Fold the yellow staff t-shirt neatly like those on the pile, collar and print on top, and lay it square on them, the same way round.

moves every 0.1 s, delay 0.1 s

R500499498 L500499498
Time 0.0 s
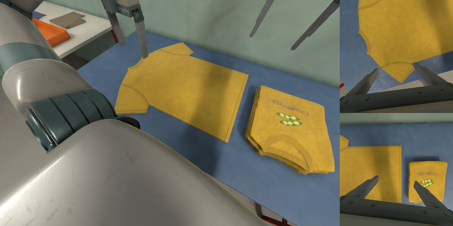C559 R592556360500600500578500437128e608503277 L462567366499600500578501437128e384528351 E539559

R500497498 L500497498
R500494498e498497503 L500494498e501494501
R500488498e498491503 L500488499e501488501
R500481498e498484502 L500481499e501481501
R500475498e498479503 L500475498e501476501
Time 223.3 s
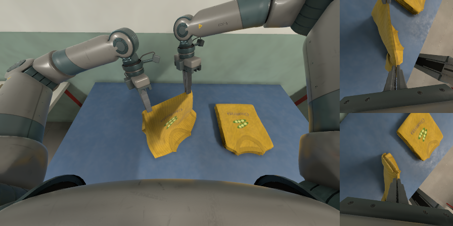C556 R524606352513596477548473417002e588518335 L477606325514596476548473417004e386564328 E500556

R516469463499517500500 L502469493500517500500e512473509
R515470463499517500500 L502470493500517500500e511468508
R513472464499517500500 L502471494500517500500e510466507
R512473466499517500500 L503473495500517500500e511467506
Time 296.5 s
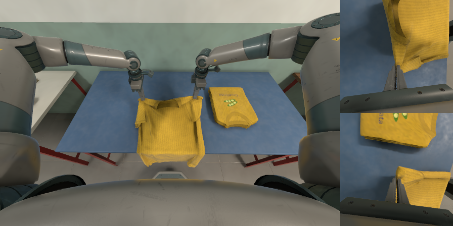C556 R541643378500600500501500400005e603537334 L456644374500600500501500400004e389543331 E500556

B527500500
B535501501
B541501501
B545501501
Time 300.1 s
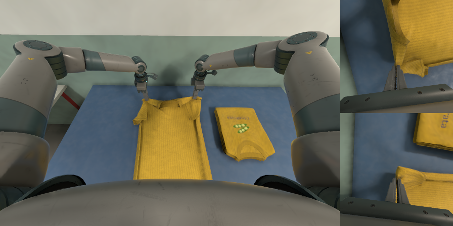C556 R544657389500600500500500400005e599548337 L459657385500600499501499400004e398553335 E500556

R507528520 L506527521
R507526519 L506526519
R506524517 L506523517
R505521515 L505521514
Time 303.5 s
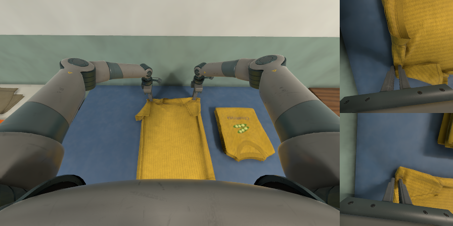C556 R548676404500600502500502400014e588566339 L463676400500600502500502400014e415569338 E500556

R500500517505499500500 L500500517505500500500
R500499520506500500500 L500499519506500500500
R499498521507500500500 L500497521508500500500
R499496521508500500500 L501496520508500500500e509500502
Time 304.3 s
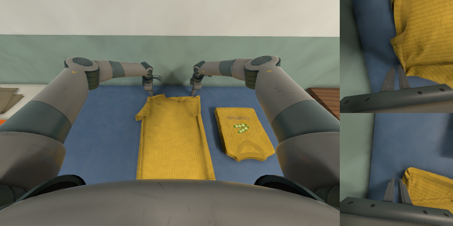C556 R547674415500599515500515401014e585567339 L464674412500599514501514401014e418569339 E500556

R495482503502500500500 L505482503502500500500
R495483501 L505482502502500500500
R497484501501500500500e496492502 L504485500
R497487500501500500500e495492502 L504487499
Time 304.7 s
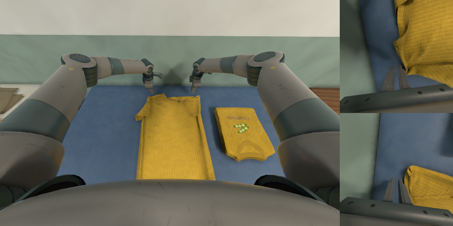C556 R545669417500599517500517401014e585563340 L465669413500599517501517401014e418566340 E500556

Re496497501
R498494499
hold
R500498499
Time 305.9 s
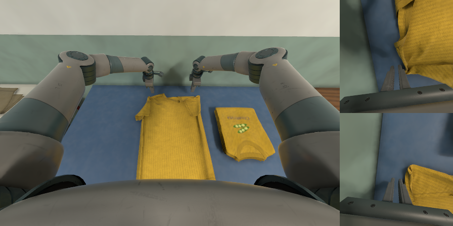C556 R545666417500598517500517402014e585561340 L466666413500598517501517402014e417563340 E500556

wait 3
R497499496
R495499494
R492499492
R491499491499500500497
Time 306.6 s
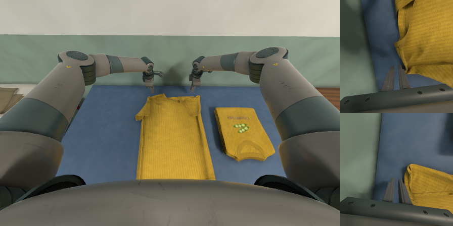C556 R544666416500598517500517402014e586560340 L466666413500598517501517402014e417563340 E500556

R490499490
R490499489
R489499488499500500500
R488499486498500500500
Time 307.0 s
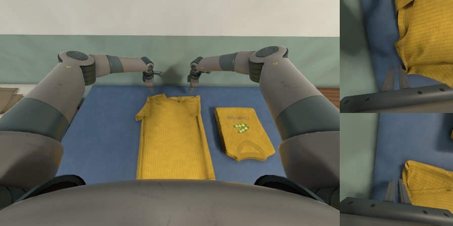C556 R541666413500599517500517401011e585559340 L466666413500598517501517402014e417563340 E500556

R486499485
R484500483498500500497
R483500482498500500500
R482500480498500500497
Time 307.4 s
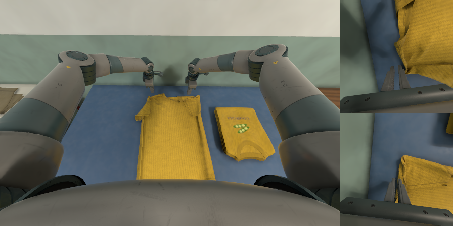C556 R536666409500599514500514401006e584558341 L466666413500598517501517402014e417563340 E500556

R480500479498500500500
R478501477497500500495
R476503474
R474505471
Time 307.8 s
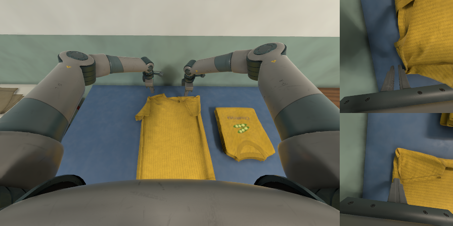C556 R530667402500599512500512401000e583557341 L466666413500598517501517402014e417563340 E500556

R473509468e486501503
R474513469e484503503
R479521476
R486526487
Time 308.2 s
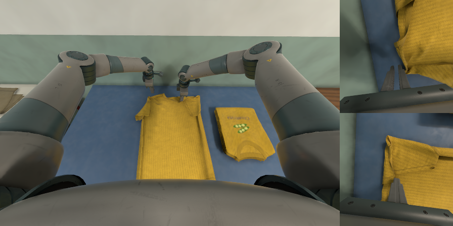C556 R521670393500599511500511401000e579557342 L466666413500598517501517402014e417563340 E500556

R493523503
R497514518
R500505532
R501500539
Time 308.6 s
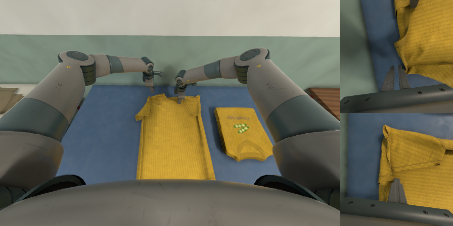C556 R519677394500599511500511401000e575562342 L466666413500598517501517402014e417563340 E500556

R501499540502500501500
R502499538503500500500
R502498535504500500500
R502498532505500500500
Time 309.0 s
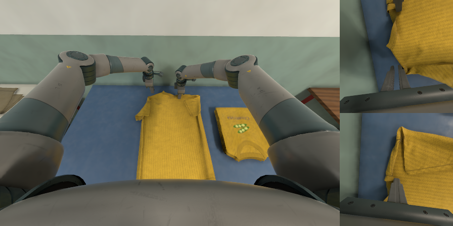C556 R519678408500599512500512401000e568568342 L466666413500598517501517402014e417563340 E500556

R502497531505500500500
R503497528506500500500
R503495524506500500500
R502492519506500500500
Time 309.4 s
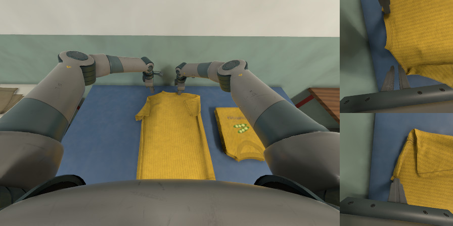C556 R519677418500599517500517401000e562572341 L466666413500598517501517402014e417563340 E500556

R501490512
R501488505
R501486501
R501484499
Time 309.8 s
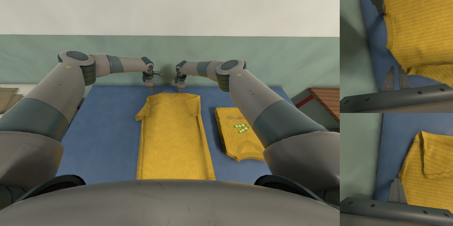C556 R520674422500598521500521402000e560572341 L466666413500598517501517402014e417563340 E500556

R501483498
R500483498
R501483498
R500483498
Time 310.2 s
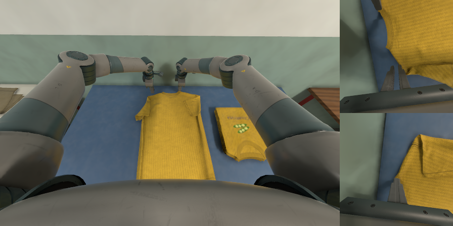C556 R520670422500598521500521402000e562568342 L466666413500598517501517402014e417563340 E500556

hold
R500493498
hold
hold
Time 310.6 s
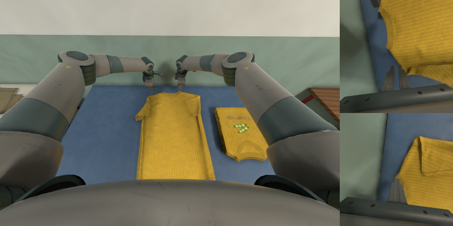C556 R520666422500598521500521402000e564565343 L466666413500598517501517402014e417563340 E500556

hold
R500497494500498500500 L500499498500498500500
R500496489500496499500 L500499498500496500500
R501495483499492499500 L499498498500493500500
R501493478498489498510 L499498499500490499503
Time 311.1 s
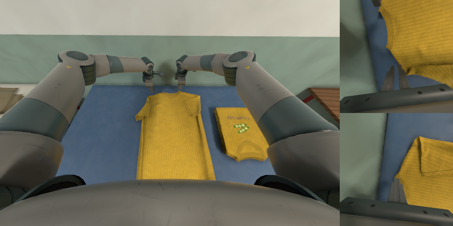C556 R520666421500598521502521402000e565564343 L466666413500599517502517402014e417563340 E500556

R501492472498486498506 L498498499499487499500
R500491466498483497497e518482500 L498498499499485498500
R501490461497480497500 L497498499499482498500
R501490458496478497504 L496497499499480498500e508502502
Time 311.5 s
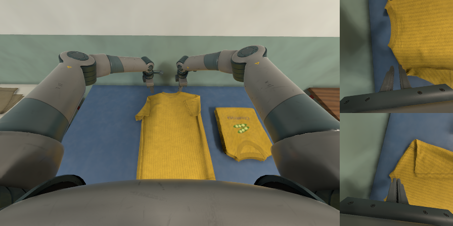C556 R520664414499598519516519403004e571559343 L465666413499599516515516403017e418564340 E500556

R501490456496477497500 L496498499499479499500e509502501
R502490456496477497503 L496498499499479499504e510501502
R501491455496477496500 L496498499499479498500
R502492456496477496500 L496497499498479498500
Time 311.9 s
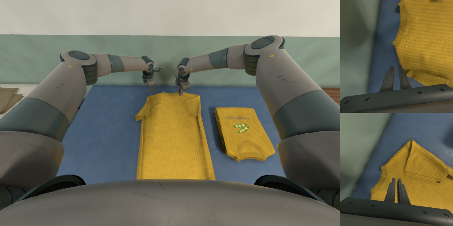C556 R520661400498599516541515410008e579552342 L464666413497599515537515408021e419563340 E500556

R502494456496477496500 L496498499498479498500
R503495456496477496503 L496498498498479498503
R503496456496477497500 L497498498499479498500
R503498456497477497500 L497497499499479498500
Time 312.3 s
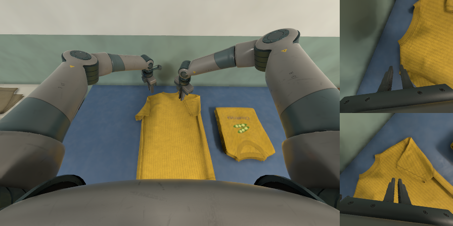C556 R521659386499599512563509423011e584547341 L463665413496599512558512419024e420563341 E500556

R503499456497476498500e510491497 L496498499499479498500
R502499457498476498504e509491497 L496498499499479498503
R502499457498475499500 L496498498499480498500e508503502
R503500457498475499503 L496498498498479498500e509503501
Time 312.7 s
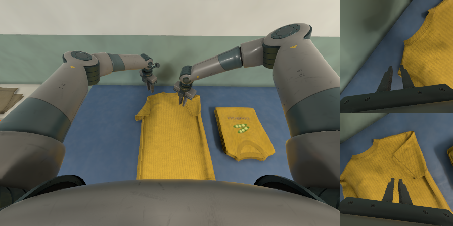C556 R521658373499600509582506442015e588544340 L461665413496599510576510435027e420564341 E500556

R503499458498475499500 L497497499498479499500
R504500457498475498500 L497498499498479499500
R504501457498475498500e512509497 L497498499499479498500
R504501457498475499504e514513496 L496498499499479498504
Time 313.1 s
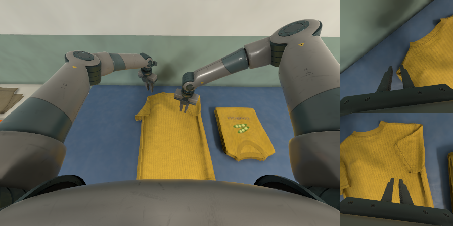C556 R522659359498600507594504467018e591542339 L460665414496600507589507455027e422564341 E500556

R504502457498476499500e514513496 L496498499499479498500
R505502457498476499500e509506497 L497498498499479498505
R505502458498475499500e503501499 L497497498499480498500
R505503458498475499504e503502499 L496497499499479498500
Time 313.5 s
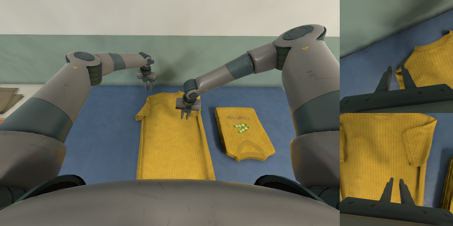C556 R524659346498600505600502494022e595544338 L459664414497600505597504477032e422564341 E500556

R505504458498475499500e506513498 L496497499498479498500
R505506457498476499500e509520498 L496499498498479498503
R505504460499476499500 L497497499499480498500
R505505463499478499504 L497498499499482499500
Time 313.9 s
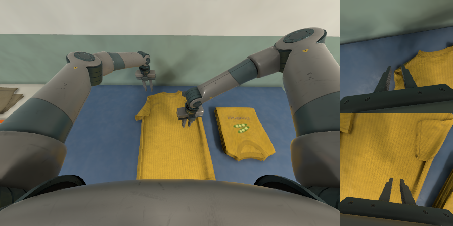C556 R526661333499600502597501523026e598547337 L458664414498600502600502500035e423565341 E500556

R505505467499480499500 L498499498499484499500
R504505472499483499500e500510500 L498498498499486499500
R503504477499487499500e500510500 L498498498499489499500
R503503483499490499500e500508500 L499498499500492499500
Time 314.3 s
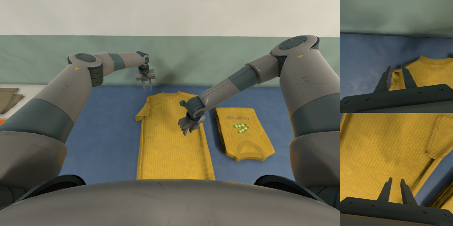C556 R527663322499600501589500545030e598551337 L457664414499600501598501519035e423566341 E500556

R502501489 L499498499500495499500
hold
L499499498500499500500
hold
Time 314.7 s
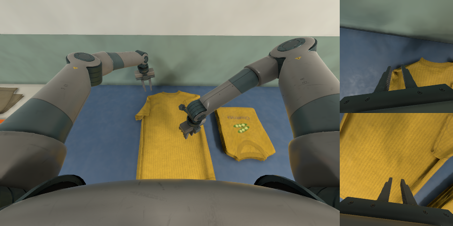C556 R528663318500600500585500552030e598552337 L457663414500600500596500527035e422565341 E500556

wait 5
R500500500
hold
hold
hold
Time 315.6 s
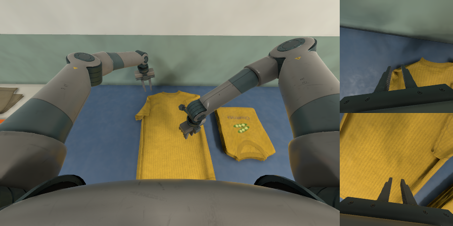C556 R528663318500600500585500552030e598552337 L457663414500600500596500527035e422565341 E500556

B500500499
B497501492
B491503479
B485506464
B479508450
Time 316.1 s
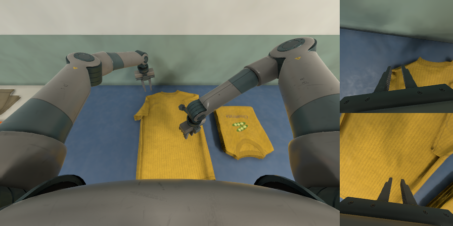C556 R528663317500600500585500552030e598552336 L457664413500600500596500527035e422565340 E500556

R500498497 B475510440
B472511433
B471512429
B471512428
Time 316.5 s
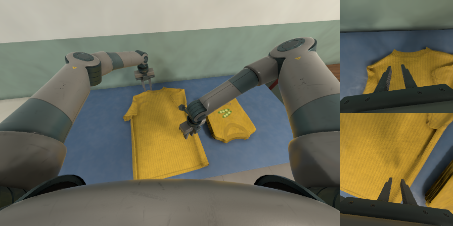C556 R528663317500600500585500552030e597552337 L457663414500600500596500527035e421565341 E500556

B473512431
L499499499 B475510438
B479508449
B484506462
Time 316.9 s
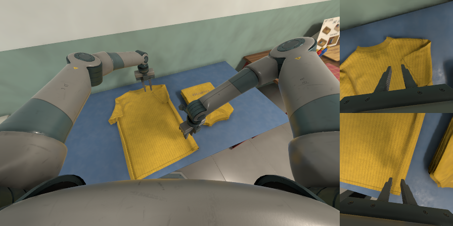C556 R528663318500600500585500552030e597552338 L457663414500600500596500527035e422565341 E500556

B491504476
B496501490
hold
hold
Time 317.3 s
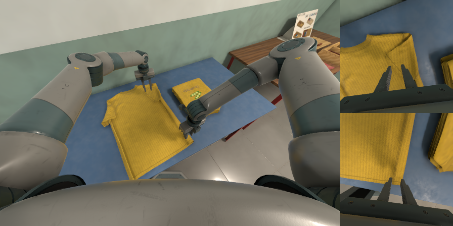C556 R528663318500600500585500552030e598552338 L457663415500600500596500527035e423566342 E500556

hold
hold
hold
hold
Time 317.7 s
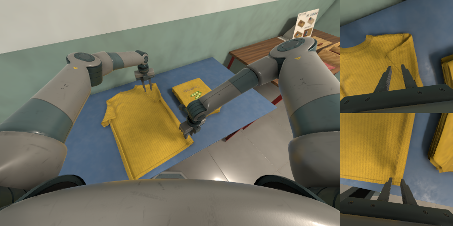C556 R528663318500600500585500552030e598552337 L457663414500600500596500527035e422565341 E500556

hold
hold
hold
L500499498
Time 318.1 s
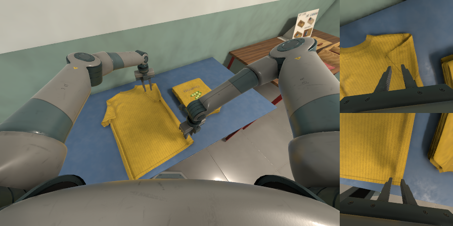C556 R528663318500600500585500552030e598552337 L457663414500600500596500527035e422565341 E500556

R500502499 L500501498
R500505499 L500505498
R500510499 L500510498
R500514498 L501514499
R499519498e501523498 L501518499
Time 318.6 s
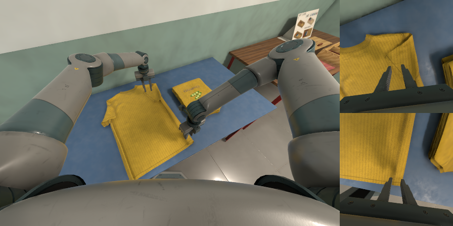C556 R528665318500600500585500552030e597553337 L457665414500600500596500527035e423566341 E500556

R499523498e507532495 L502521499
R500522498e506532494 L502522498
R500520498 L501519499
R500516498 L501515499
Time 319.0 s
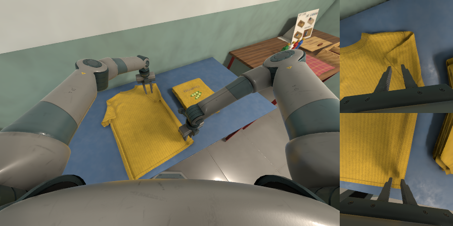C556 R528671317500600500585500552030e599562336 L458671414500600500596500527035e426572340 E500556

R499512499 L501511498
L500506498
hold
hold
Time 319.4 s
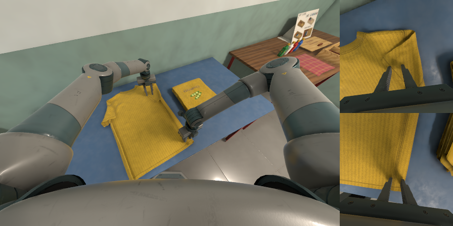C556 R527676317500600500585500552030e598566335 L458676414500600500596500527035e429575340 E500556

R500500499
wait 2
R500500499 L500499498
R500501499 L500500498
R500502499 L500502498
R500502499 L500503498
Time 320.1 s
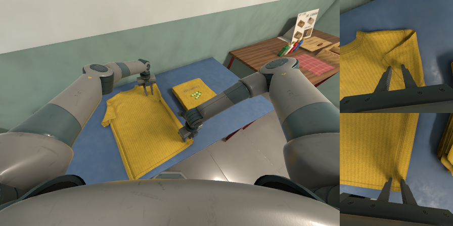C556 R528676317500600500585500552030e598567335 L458676414500600500596500527035e429576340 E500556

R500502499 L500503498
R500502499 L500503498
R500503499
R500503499
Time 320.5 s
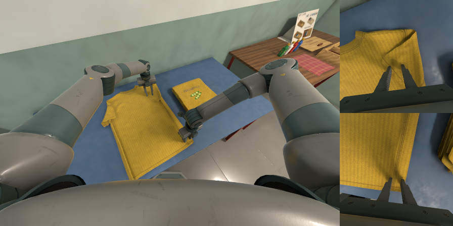C556 R528677318500600500585500552030e598567336 L458677414500600500596500527035e430577340 E500556

hold
L499501498
R500501499
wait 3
R500501499500500500495 L500502498500500500495
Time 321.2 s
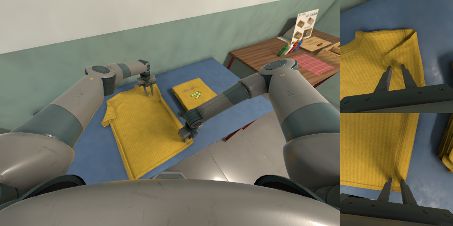C556 R527678318500600500585500552030e598568336 L458678415500600500596500527035e430577340 E500556

R501502500 L501501499
R502501500500500500496 L503501499500500500494
R503501501 L504501499
R503502501500500500494 L504502499500500500495
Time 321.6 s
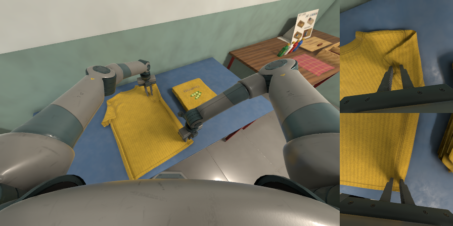C556 R528678318500600500585500552022e599568336 L458677415500600500596500527025e432577340 E500556

R504502501 L505502499
R503502501500500500496 L504501499500500500494
R504501502 L505502499
R504502501500500499496 L504502499500500500496
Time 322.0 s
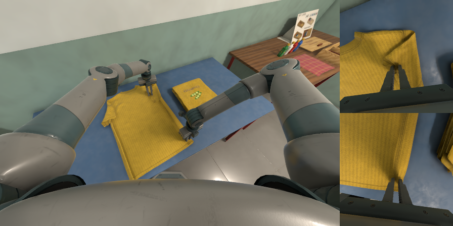C556 R528678318499600500585500552014e600567335 L459678415500600500596500527014e434578340 E500556

R504502501 L505502498
R503502501500500499496 L505502498500500500496
R503502501 L504502498
R503502501 L503502498500500500495
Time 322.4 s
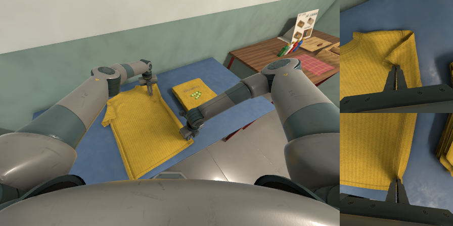C556 R529678319500600500585500553004e600567335 L461678416500600500596500527004e436578340 E500556

hold
hold
hold
hold
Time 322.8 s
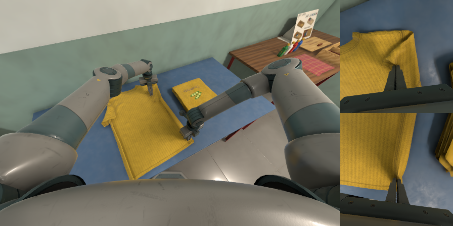C556 R530677319500600500585500553004e601567335 L461678416499600500596501527002e437579340 E500556

hold
hold
hold
R501501500
hold
hold
R501502499
hold
hold
hold
hold
hold
hold
L501503497
hold
L501502497
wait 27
L501503497
hold
L501502497
hold
hold
hold
hold
hold
R500500499 L500500496
R500499499 L499498495500500499500
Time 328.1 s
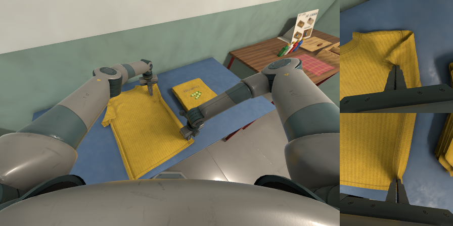C556 R530678319500600500585500553004e601567335 L461678416499600500596501527002e437579340 E500556

R498496498 L497496494500499499500
R497494497500501500495 L495493492500498499500
R495492495 L492491491501497499500
R493492494 L490489489501497499500
